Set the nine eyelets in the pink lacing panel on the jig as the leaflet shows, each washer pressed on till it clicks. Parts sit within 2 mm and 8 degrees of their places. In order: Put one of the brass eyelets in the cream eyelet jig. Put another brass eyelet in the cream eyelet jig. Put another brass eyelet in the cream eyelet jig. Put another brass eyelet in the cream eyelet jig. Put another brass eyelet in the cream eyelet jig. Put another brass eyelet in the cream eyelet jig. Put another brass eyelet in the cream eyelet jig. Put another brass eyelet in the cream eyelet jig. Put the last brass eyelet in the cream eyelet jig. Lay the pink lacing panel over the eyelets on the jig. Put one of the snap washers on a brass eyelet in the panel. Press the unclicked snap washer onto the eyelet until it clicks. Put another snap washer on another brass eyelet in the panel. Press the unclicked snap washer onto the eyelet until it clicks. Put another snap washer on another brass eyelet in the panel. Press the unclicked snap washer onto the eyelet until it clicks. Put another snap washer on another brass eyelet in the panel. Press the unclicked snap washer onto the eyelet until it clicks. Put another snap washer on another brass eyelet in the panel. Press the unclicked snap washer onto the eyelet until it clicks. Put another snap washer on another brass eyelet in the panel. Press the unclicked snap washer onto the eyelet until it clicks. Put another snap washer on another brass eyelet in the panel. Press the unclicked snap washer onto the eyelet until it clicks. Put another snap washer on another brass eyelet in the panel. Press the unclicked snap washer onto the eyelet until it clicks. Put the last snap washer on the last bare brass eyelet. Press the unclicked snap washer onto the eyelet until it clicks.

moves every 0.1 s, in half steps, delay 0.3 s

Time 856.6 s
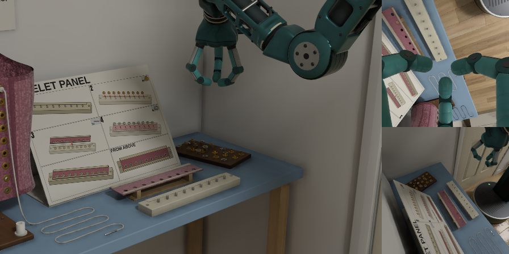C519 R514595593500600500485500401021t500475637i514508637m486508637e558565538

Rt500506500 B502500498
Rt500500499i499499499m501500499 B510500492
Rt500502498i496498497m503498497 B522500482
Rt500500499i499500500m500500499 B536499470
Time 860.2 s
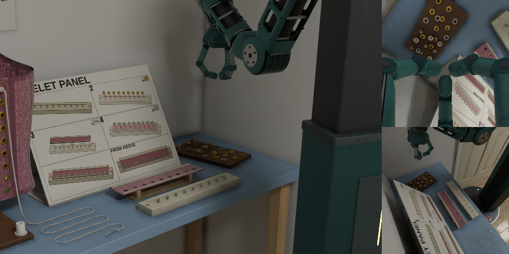C519 R521613673500600500450500413011t500486637i512507636m488507636e543582605

R500542500e500544500
R500544500e500544500
R500544500e500544500
R500542500e500544500
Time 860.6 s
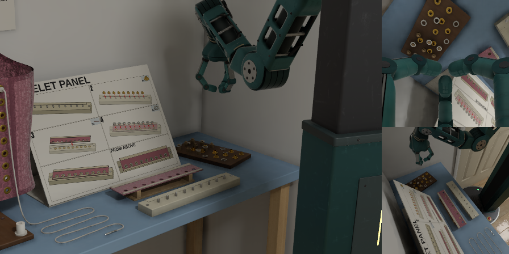C519 R521622673500600500450500413011t500486637i512507636m488507636e543591605

R500542500e500544500
R500542500e500544500
R500544500e500544500
R500546500e500544500
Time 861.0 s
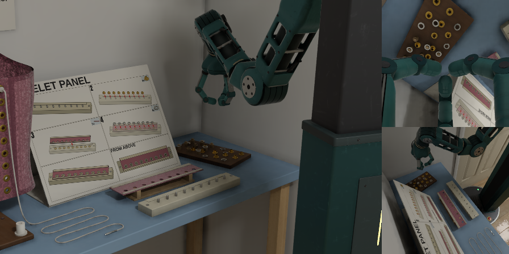C519 R521631673500600500450500413011t500486637i512507636m488507636e543600605

R500544500e500544500
R500542500e500544500
R500542500e500544500
R500538500e498542500
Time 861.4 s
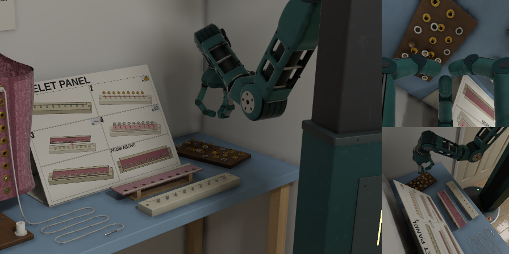C519 R521640673500600500450500413011t500486637i512507636m488507636e543609605

R500532500e498540502
R500520500e498530502
R500510500
hold
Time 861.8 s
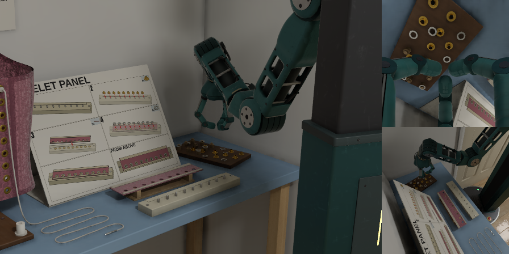C519 R521648673500600500450500413011t500486637i512507636m488507636e543618606

hold
hold
hold
R498518492
